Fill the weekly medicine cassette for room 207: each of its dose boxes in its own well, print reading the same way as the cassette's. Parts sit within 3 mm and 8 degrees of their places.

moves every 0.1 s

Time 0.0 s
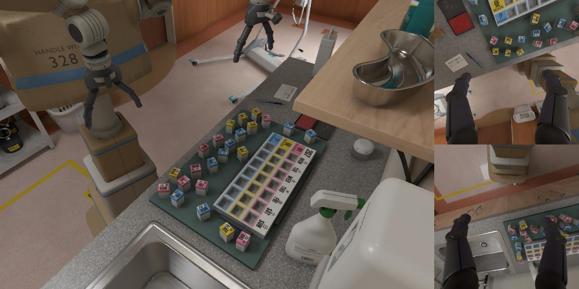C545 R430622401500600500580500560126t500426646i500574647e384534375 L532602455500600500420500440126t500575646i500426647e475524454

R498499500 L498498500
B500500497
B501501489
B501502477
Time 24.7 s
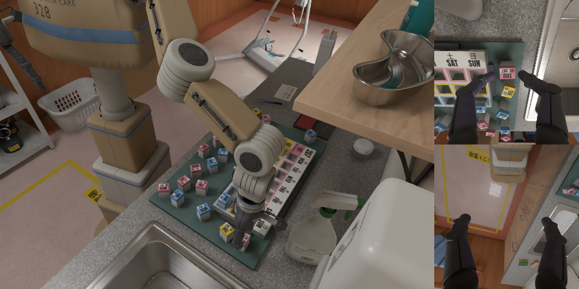C545 R378593397500600500593500464126t500426646i500574647e330515418 L519665331500600500447500415039t500529646i500472646e486567364

L497497503
hold
hold
hold
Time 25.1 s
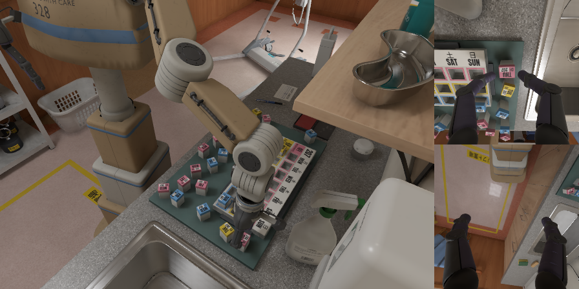C545 R378593397500600500593500464126t500426646i500574647e329515418 L519665331500600500447500415039t500529646i500472646e485567364

L498507503t500495500i500505500
L497515502
L498516502
L499509502t500496500i500505500
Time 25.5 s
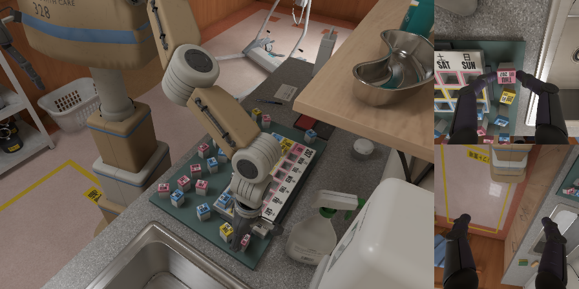C545 R378593397500600500593500464126t500426646i500574647e329515418 L518670331500600501447501415030t500524646i500477646e488570366

L499503502t500496500i500505500
L499498503t500499500i500501500
L500491505499497500500t500497499i500506498
L501484507499492500500t500493497i500511496
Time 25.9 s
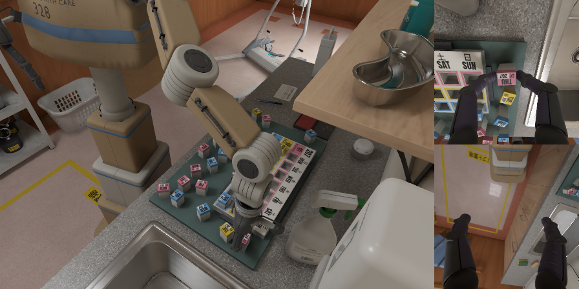C545 R378593397500600500593500464126t500426646i500574647e329515418 L519669332500600500449500414028t500523646i500478646e488570366

L505476514500479500500t500492497i500513495
L509473521500466500500i500512496
L512480527500455500500t500491498i500513497
L514491529500449500500
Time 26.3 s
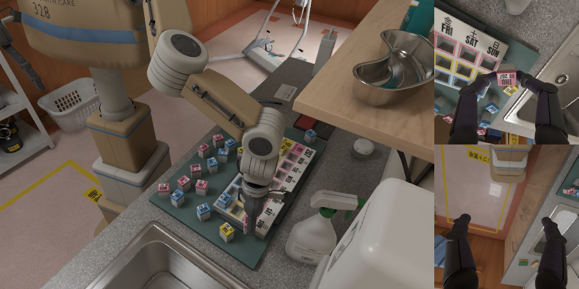C545 R378593398500600500593500464126t500426646i500574647e329515418 L523661340500600499498499400027t500522646i500478646e483562362

L516496531501445500500
L516497531501445501500
L517497531500445500500
L516497531500446500500
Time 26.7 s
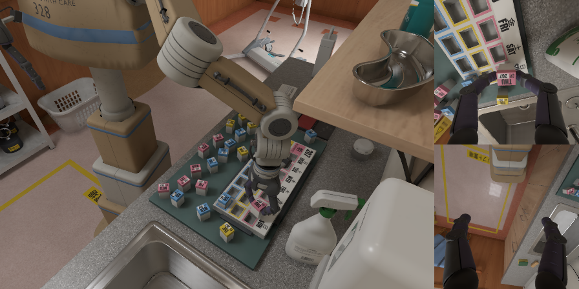C545 R378593397500600500593500464126t500426646i500574647e330515418 L531661352500600500571500429027t500522646i500478647e489557363

L516497531500445500500
L516497530501445500500e526485508
L516498530501445500500
L516497532501444500500
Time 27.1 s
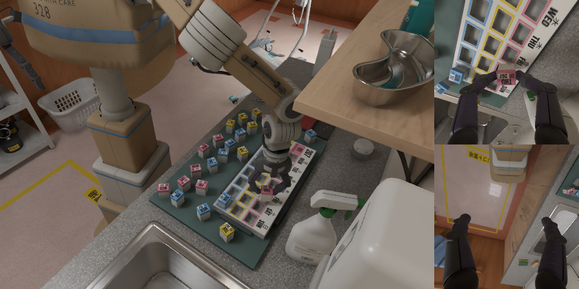C545 R378593397500600500593500464126t500426646i500574647e329516418 L538661364500600500600500502027t500522646i500478647e499551366

L516497531500445499500
L515497530500447499500
L515497528501451500500
L512498523501459500500
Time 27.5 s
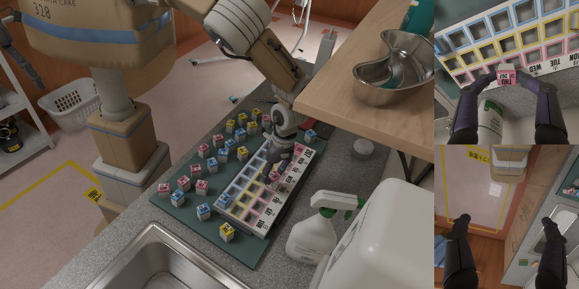C545 R378593398500600500593500464126t500426646i500574647e329516418 L544660375500600501573500568027t500522646i500478647e509546371

L508503516500472500500
L503507509500485499500
L501505504500494499500
hold
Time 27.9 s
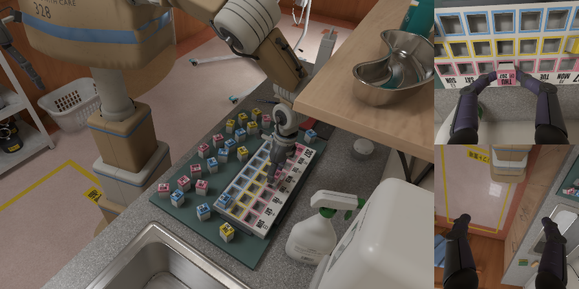C545 R378593397500600500593500464126t500426646i500574647e329516418 L546663378500600501558499582027t500522646i500478647e514547374

hold
hold
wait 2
L500499501
hold
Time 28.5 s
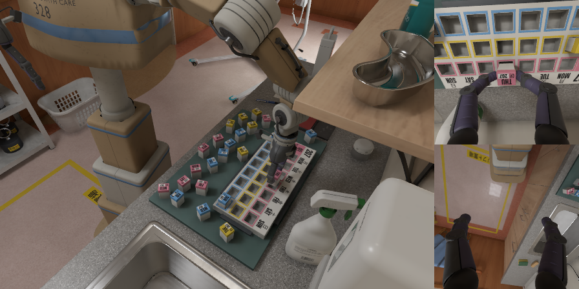C545 R378593398500600500593500464126t500426646i500574647e329516418 L546663378500600500558499581027t500522646i500478647e514547374

hold
hold
L499502501
L499505501
L499507501
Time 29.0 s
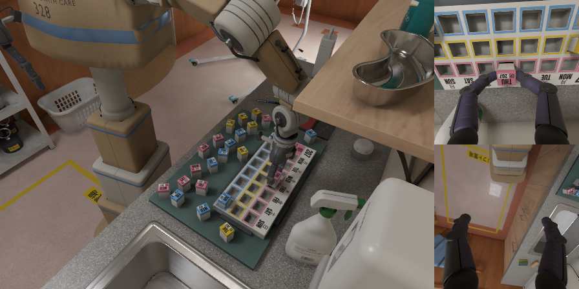C545 R378593398500600500593500464126t500426646i500574647e329516418 L546664378500600501558499581027t500522646i500478647e514548374

L499507501
L499510502
L500511502499500500500e501515502
L500507502
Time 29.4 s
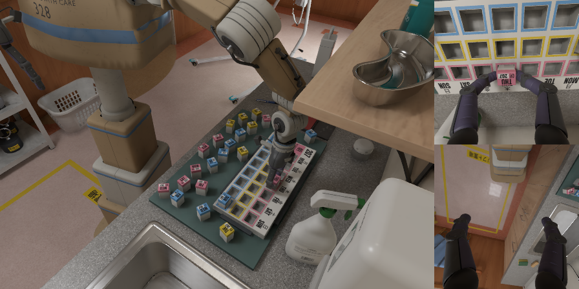C545 R378593397500600500593500464126t500426646i500574647e329516418 L546669378500600500558500581027t500522646i500478647e515552375

L499502501
hold
hold
Lt500494498i500510497
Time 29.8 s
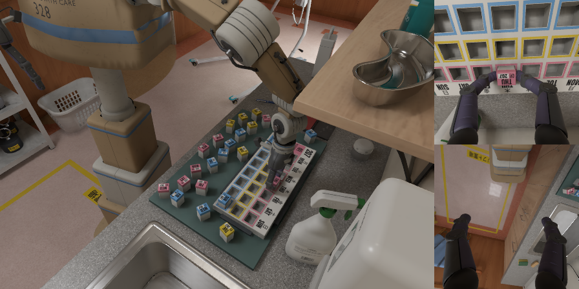C545 R378593398500600500593500464126t500426646i500574647e329516418 L546670378500600500558500581027t500522646i500478647e515554375

L499498501t500498499i500503499e496503498
L499497500t500501500i500499500e496505497
L498496500t500503500i500497500e496503497
L499491501t500504500i500496500e496498497
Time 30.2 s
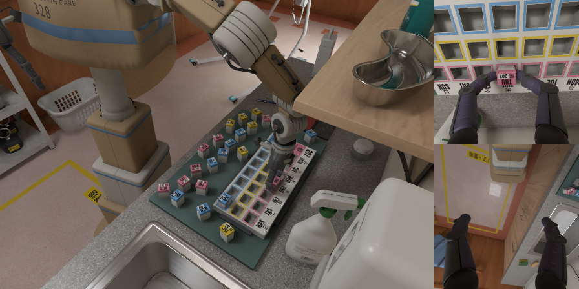C545 R378593397500600500593500464126t500426646i500574647e329516418 L546669378500600500558500581031t500525646i500476647e513554374

L499485501
L499481502i500497500
L496482502500502500500i500499500
L488488501500510500500
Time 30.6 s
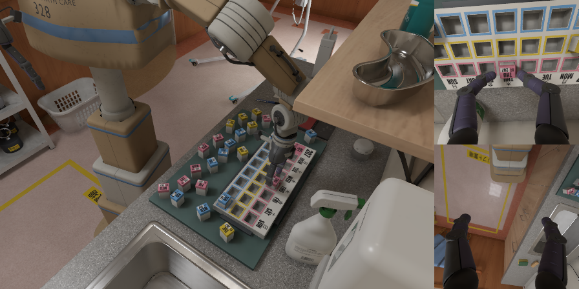C545 R378593398500600500593500464126t500426646i500574647e329515418 L545663378500600500560500580037t500527646i500473647e511550372

L476495499500519500500
L460498498500533500500
L446499497500545500500
L439498497500551500500
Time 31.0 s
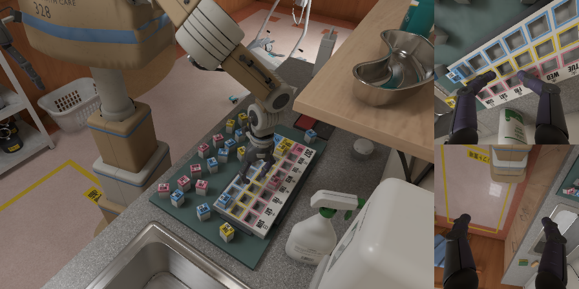C545 R378593397500600500593500464126t500426646i500574647e329515418 L527663376500600500592500540037t500527646i500473647e497550365

L436498497501554500500e431512482
L434499497501555501500e425515488
L434499497500555501500e420518497
L435499497500555501500e426507504
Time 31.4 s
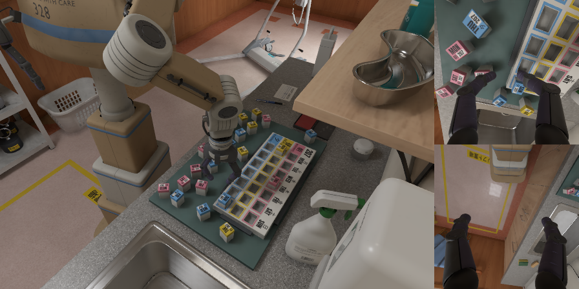C545 R378593397500600500593500464126t500426646i500574647e330516418 L500663375500600500593500463037t500527646i500473647e467555360

L434499497500556501500e429498510
L435499497500555500500e432495518
L437499497500553500500
L441499497500549501500
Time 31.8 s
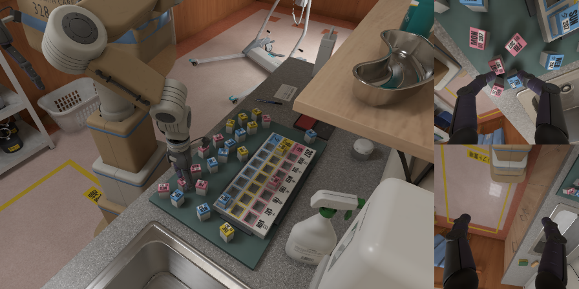C545 R378593398500600500593500464126t500426646i500574647e330515418 L474663373500600500540500408037t500527646i500473647e438554367

L450501498500542501500e456493524
L467502499500527500500e477493515
L483503500500514500500e492496506
L494502500500506501500e499498500
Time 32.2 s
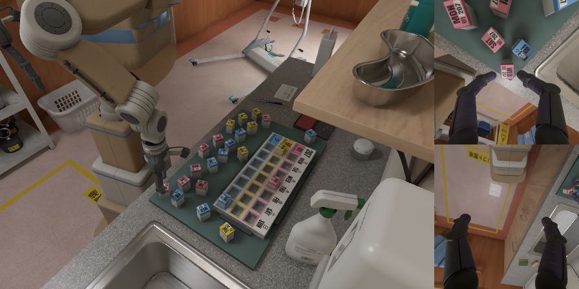C545 R378593398500600500593500464126t500426646i500574647e330515418 L462664372500600500506500400037t500527646i500473647e426552374

hold
hold
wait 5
L500499501
hold
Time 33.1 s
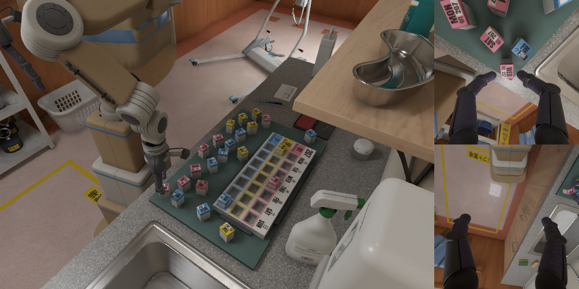C545 R378593398500600500593500464126t500426646i500574647e330515418 L462664372500600501505501400037t500527646i500473647e427552374

hold
hold
L500508501t500495500i500506500
L500517501
L500516501t500495500i500506500
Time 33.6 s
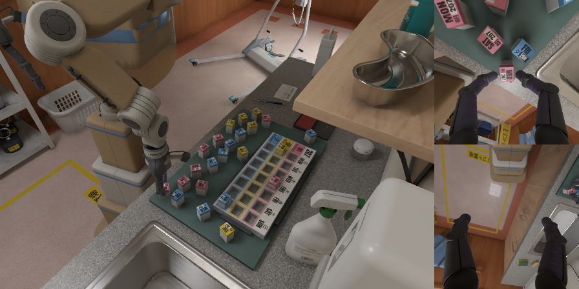C545 R378593398500600500593500464126t500426646i500574647e330515418 L462668372500600501505501400029t500523646i500477647e427555374

L499509501t500495500i500506500
L499504501t500495500i500506500
L499499501t500498500i500503500
L499492502t500497499i500506498
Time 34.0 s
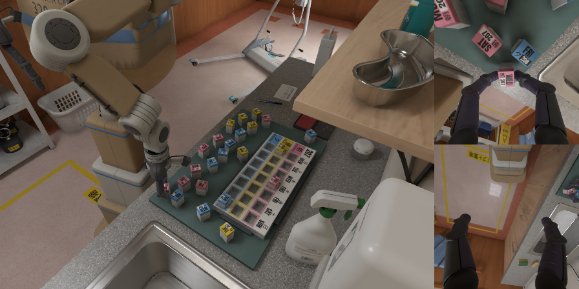C545 R378593398500600500593500464126t500426646i500574647e330515418 L462671372500600501505501400023t500520646i500480648e428558374

L499484502t500494497i500511495
L500471501t500491496i500515494
L500462501i500513495
L499469501t500491497
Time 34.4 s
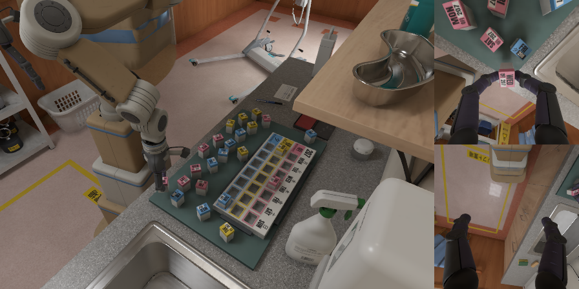C545 R378593397500600500593500464126t500426646i500574647e330515418 L462661372500600500505500400020t500520646i500482646e426550374

L499482502500500500500
L501493502
L503497501500499500500
L512498503500496500500e512499492
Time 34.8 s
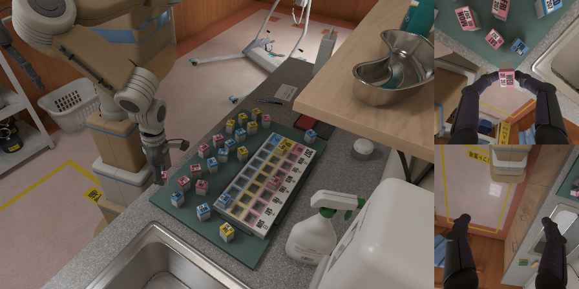C545 R378593398500600500593500464126t500426646i500574647e330515418 L462656372500600500506500400020t500519646i500482646e426546375

L523498506500493500500e521502485
L539499509500489500500e535507479
L552499511500485500500e542516477
L560499512500483500500e553519478
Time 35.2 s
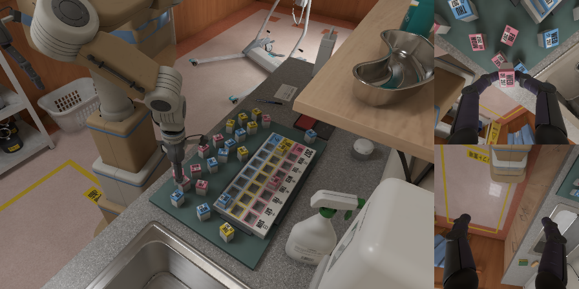C545 R378592398500600500593500464126t500426646i500574647e330515418 L477656375500600500521500402020t500519646i500482646e439549366

L562499513500483500500e561516481
L562498516500482499500e564509485
L559498517500482499500e562508492
L553498520500482499500
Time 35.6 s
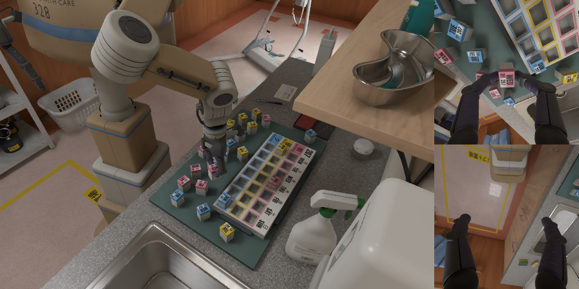C545 R378593397500600500593500464126t500426646i500574647e330515418 L503657380500600500545500411020t500519646i500482646e465554360

L547498523499482500500
L543498527499482500500
L542498528500482500500
L550498521500482499500
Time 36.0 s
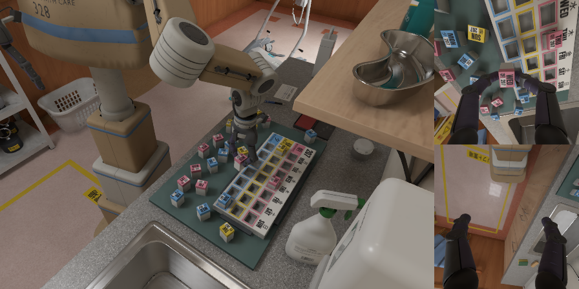C545 R378593398500600500593500464126t500426646i500574647e329515418 L522657390500600500567500426020t500519646i500482646e488557363

L561499510500483499500
L567505497500486500500
L564510488500490500500
L542507489500495499500
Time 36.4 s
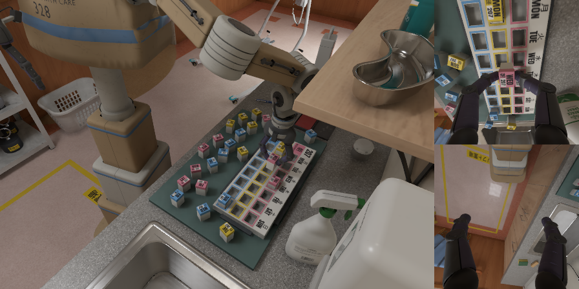C545 R378593398500600500593500464126t500426646i500574647e329515418 L548659389499600501580501441020t500519646i500482646e509559372

L518503495
L502504499
L498507501499500499500
L498505501
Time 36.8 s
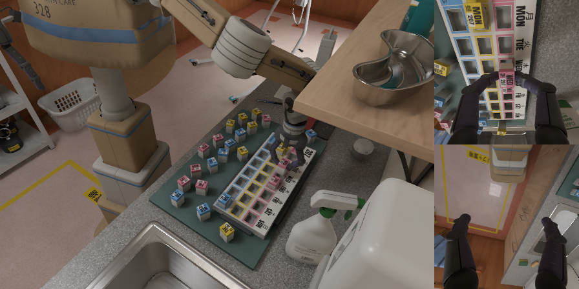C545 R378593397500600500593500464126t500426646i500574647e329515418 L553662388500600500581500442020t500519646i500482646e512561374

hold
L500499501
hold
hold
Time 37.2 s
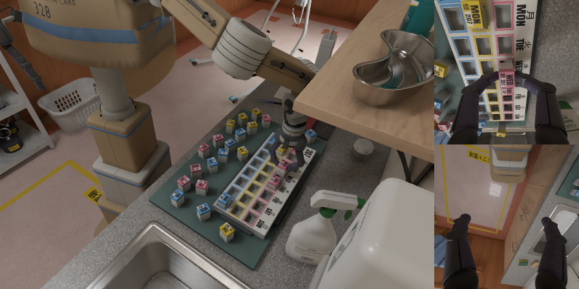C545 R378593397500600500593500464126t500426646i500574647e329515418 L553663388500600500581500442020t500519646i500482646e512561375

hold
L498498501
hold
hold
hold
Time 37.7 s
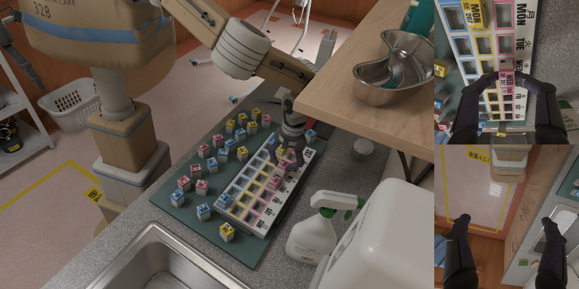C545 R378593397500600500593500464126t500426646i500574647e329515418 L553663388500600500581500442020t500519646i500482646e512561374

L499503502
L499507503
L499508503
L499508502
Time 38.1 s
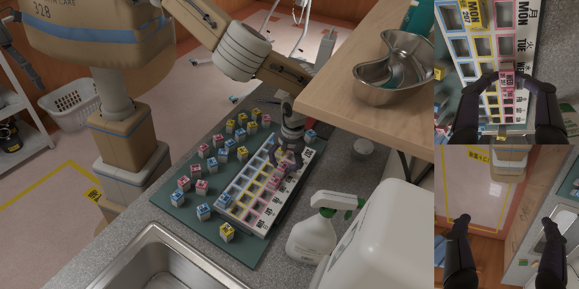C545 R378593398500600500593500464126t500426646i500574647e329515418 L553666388500600500581500442020t500519646i500482646e512563375

L499510501
L499511502
L499508502
hold
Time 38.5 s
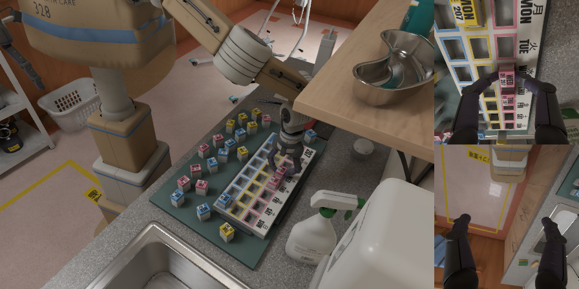C545 R378593397500600500593500464126t500426646i500574647e329515418 L553670388500600500581500442020t500519646i500482646e513565377

hold
hold
L498498501t500493498i500510497e497505499
L498498502t500498499i500503499e496507499
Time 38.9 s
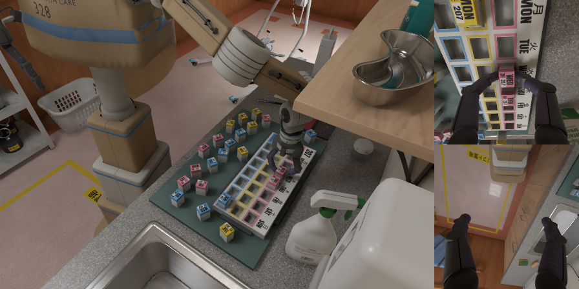C545 R378593398500600500593500464126t500426646i500574647e329516418 L553670388500600500581500442021t500520646i500482647e513566376

L498497502t500501500i500499500e496506499
L498496502t500503500i500497500e497504499
L499491502t500505500i500495500e498499498
L499485502
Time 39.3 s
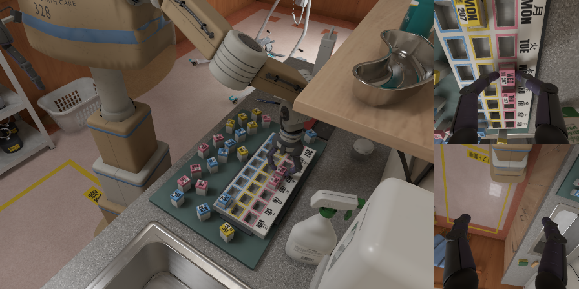C545 R378593397500600500593500464126t500426646i500574647e329516418 L553668388500600500581500442029t500524646i500478647e511567376

L500481502500501500500t500502500i500496500
L502482504500504500500
L508488512500514500500
L515494522500526500500
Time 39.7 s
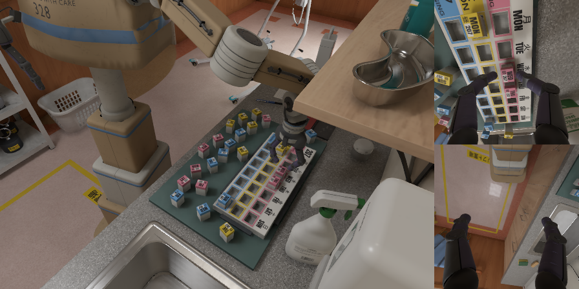C545 R378593397500600500593500464126t500426646i500574647e329516418 L555663391501600500573500431033t500525646i500475647e511565375

L523498532500539501500
L529498539500549501500
L532498542499554500500
L531498541499554500500
